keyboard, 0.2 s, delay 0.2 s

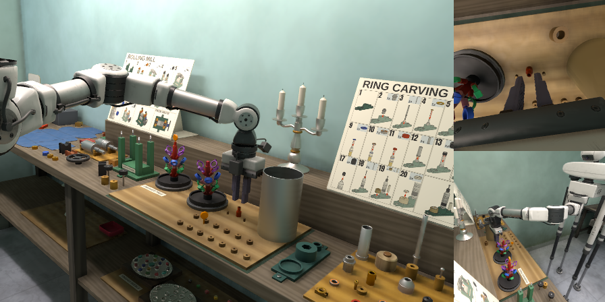R 63 395 962, 0 100 0, 82 0 -57, 19. Camera 461, 2 27 96, 100 -7 0

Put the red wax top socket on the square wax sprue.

> f11
